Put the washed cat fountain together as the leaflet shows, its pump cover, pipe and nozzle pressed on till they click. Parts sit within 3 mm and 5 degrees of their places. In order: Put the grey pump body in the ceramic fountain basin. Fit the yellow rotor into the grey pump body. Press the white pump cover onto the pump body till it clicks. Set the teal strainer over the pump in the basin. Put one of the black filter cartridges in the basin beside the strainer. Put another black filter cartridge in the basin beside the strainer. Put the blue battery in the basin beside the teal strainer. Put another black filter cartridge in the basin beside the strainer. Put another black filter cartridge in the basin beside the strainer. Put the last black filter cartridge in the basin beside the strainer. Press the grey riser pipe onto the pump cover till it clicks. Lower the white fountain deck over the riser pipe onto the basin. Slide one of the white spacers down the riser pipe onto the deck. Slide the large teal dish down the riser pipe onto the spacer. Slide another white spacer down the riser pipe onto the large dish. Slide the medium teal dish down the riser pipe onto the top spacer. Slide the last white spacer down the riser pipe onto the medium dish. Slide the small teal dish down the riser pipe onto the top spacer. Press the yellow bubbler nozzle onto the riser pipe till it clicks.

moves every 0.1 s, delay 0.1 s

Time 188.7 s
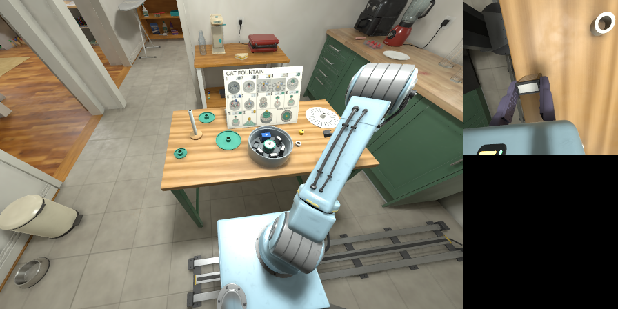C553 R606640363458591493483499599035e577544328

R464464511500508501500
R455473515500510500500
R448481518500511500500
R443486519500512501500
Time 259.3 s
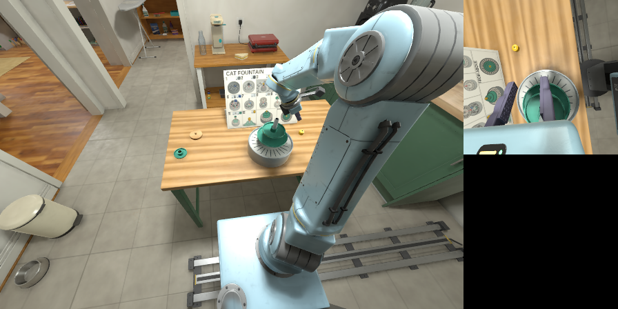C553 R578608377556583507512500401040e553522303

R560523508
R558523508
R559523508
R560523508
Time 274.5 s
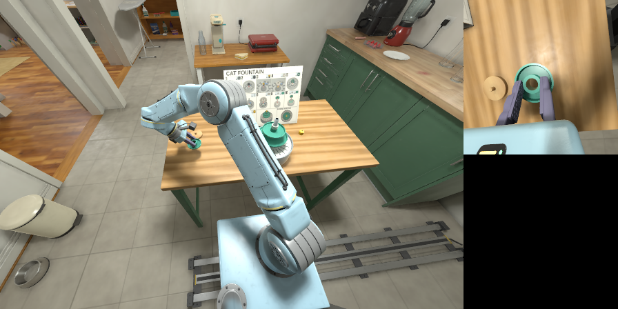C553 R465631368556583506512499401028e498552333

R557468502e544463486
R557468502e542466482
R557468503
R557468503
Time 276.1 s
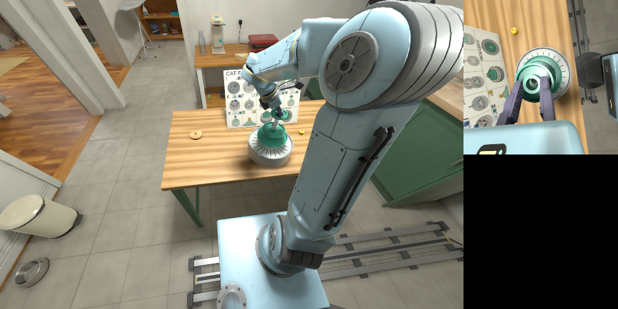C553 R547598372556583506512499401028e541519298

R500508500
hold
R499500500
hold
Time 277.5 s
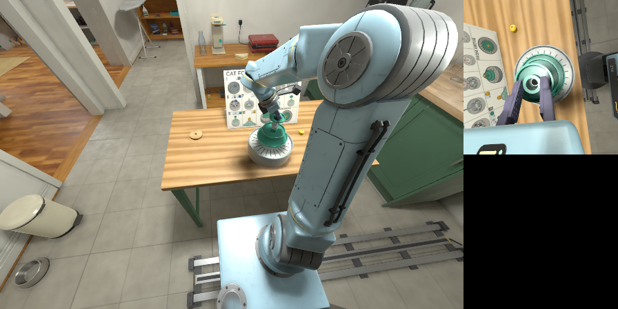C553 R547602373556583507512500401028e543521301

R500505500
R500503500
hold
hold
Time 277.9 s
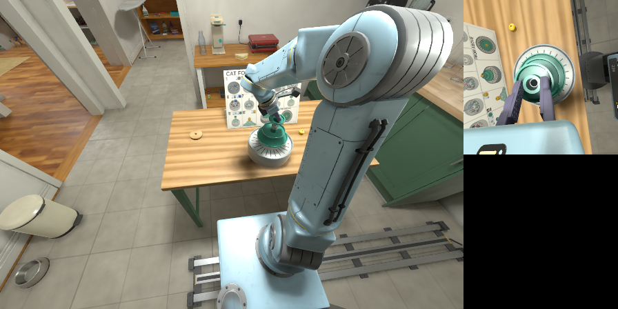C553 R547603373556583507512500401028e543521302

hold
R500504500
R500509500
R500512500
R500512500
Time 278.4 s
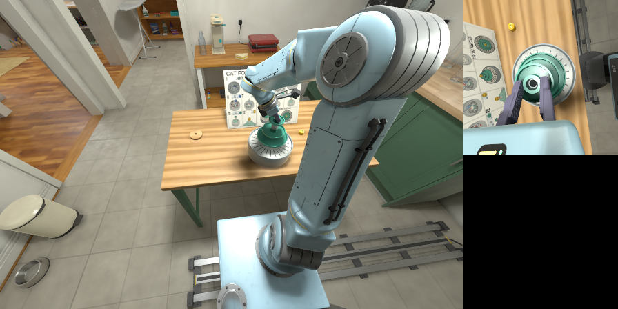C553 R547606373556583506512500401028e543521304

R500511499
R500509500
hold
R500501500
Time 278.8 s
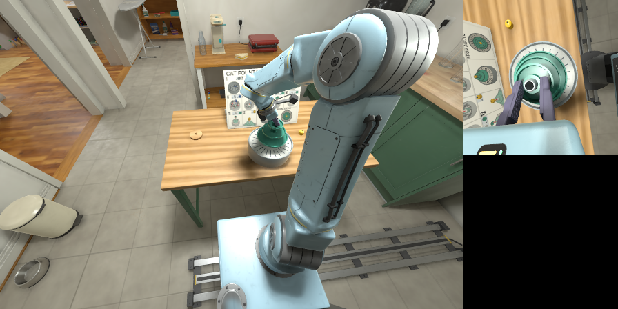C553 R547610373556583507512500401028e543522306

hold
hold
R500501500500500500510
R500501500500500500508
hold
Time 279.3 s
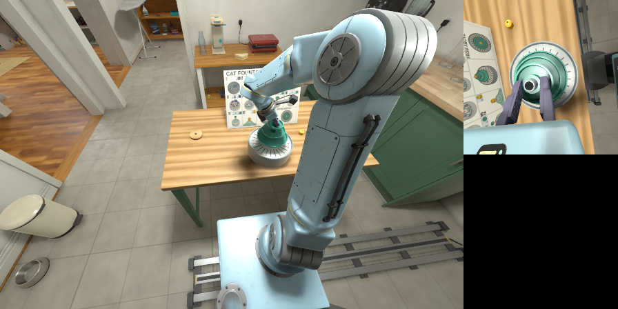C553 R547610373556583507512500401036e543522306

hold
R500500500
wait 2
R500491499
R501482498
R504478500
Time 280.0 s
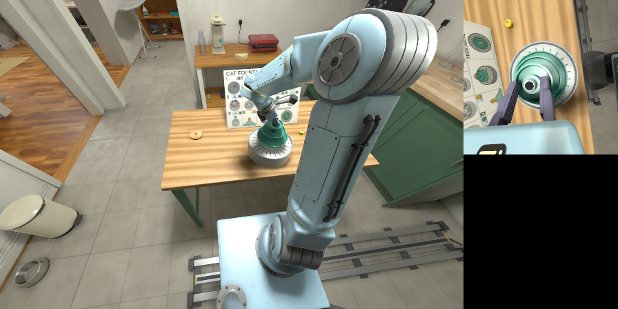C553 R547608373556583507512500401036e543521303

R510481505500501500503
R524495514499501501500
R538510522499500502500
R546523527500500502500
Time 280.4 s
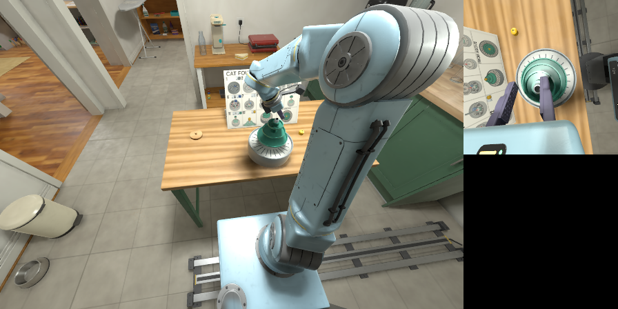C553 R557604378555584506511499401039e546522305

R549529528500500502500
R550532529500500502500
R549535529500500502500e529522532
R546536527500499502500
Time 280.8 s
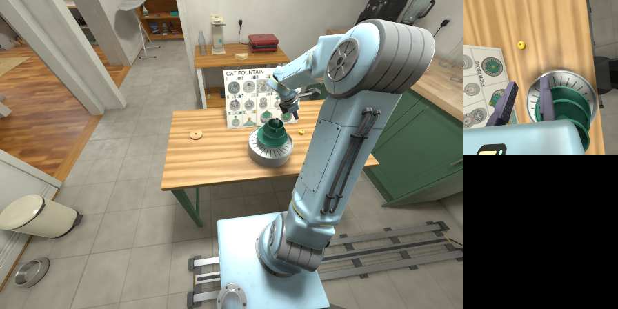C553 R578618391552585505511499401039e556530318

R544538525500499502500
R538540522500500502500
R532542519
R522541514501500501500
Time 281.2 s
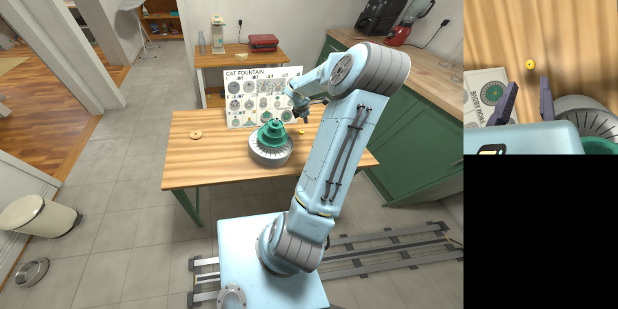C553 R594633399550587504511499401039e567542332

R512536507
R505527503
R501518501
R499509500
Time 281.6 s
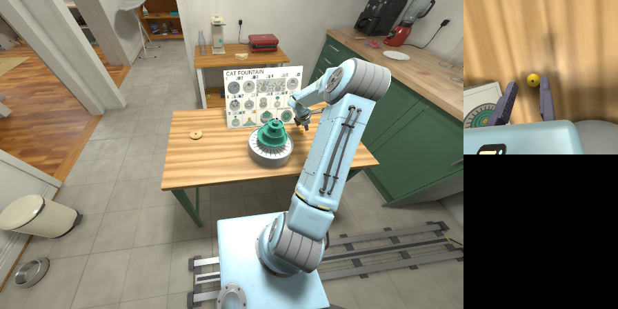C553 R599647402549587505511500401039e570549337

hold
hold
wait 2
R499505501500499500500
R499510502
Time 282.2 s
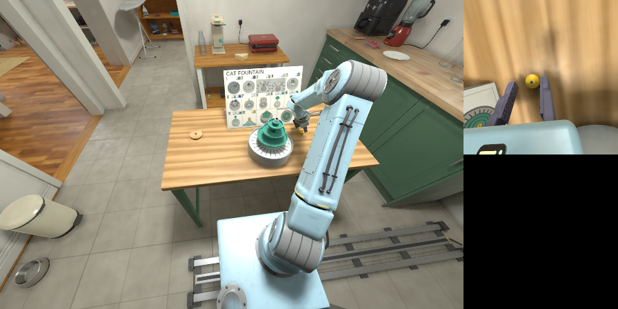C553 R599648402549587506511500401039e570549338

R499515503
R500516502e505510507
R500514502
R500510501
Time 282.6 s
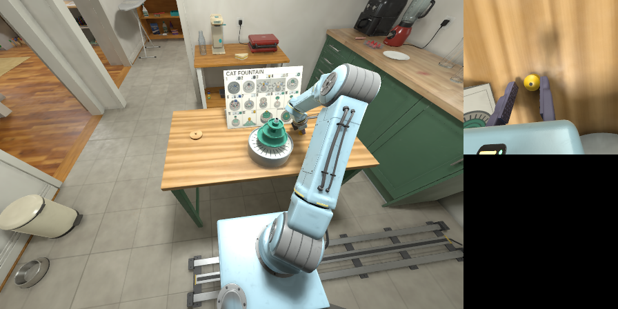C553 R599655403549587506512500401039e571554341

R499505500
hold
hold
hold
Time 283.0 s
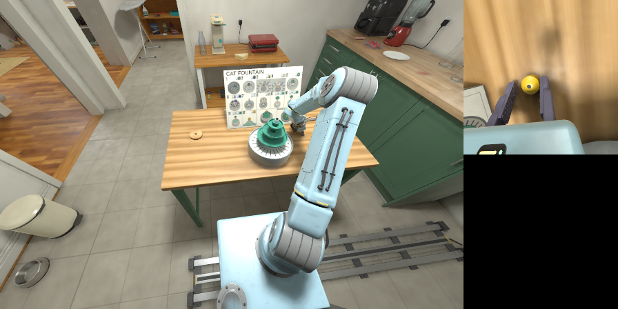C553 R599657403549587506512500401039e571554342

R500500500500500500478
hold
hold
hold
hold
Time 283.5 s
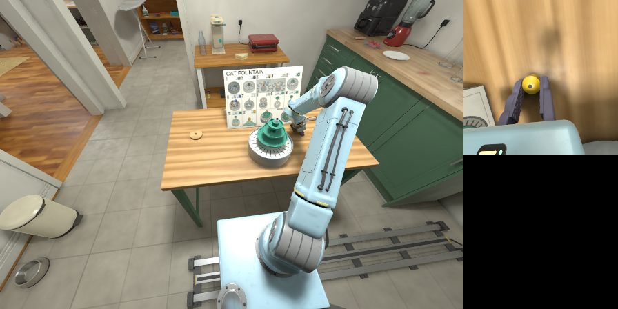C553 R599657403549587506512500401026e571554342

hold
hold
hold
R500492500
R500481500
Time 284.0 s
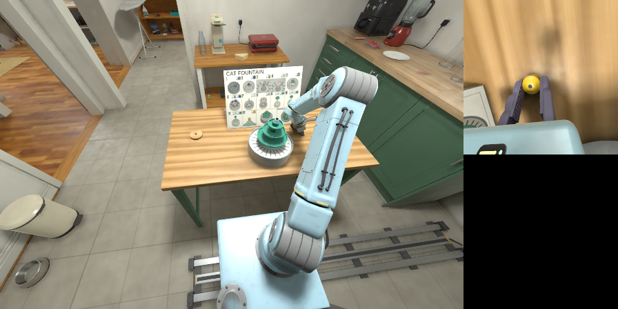C553 R599654403549587506512500401026e571554341

R500467500
R498455499
R492449495
R485447491
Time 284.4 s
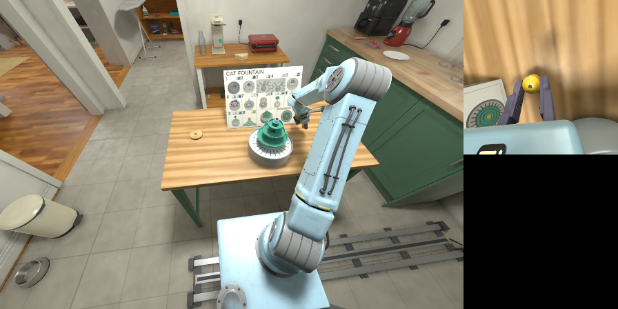C553 R597637402549587506512500401026e568544333

R476452486
R469456482
R463461478e481475471
R457465475e480477470
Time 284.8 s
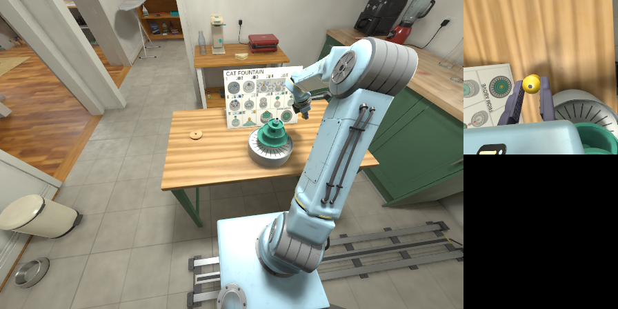C553 R582616394549587506512500401026e560532320

R455470473
R452474473
R452477473
R455479474
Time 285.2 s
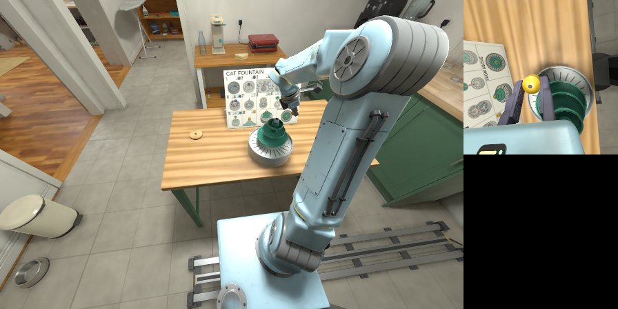C553 R564605383549587506512500401026e550523308

R460482476
R466487480
R476495486
R483501491
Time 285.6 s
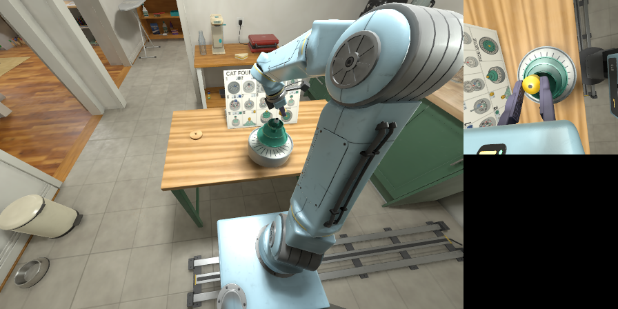C553 R548599374549587506512500401026e544520300

R492507496
R497511498500500501500
R500507500
R500502500
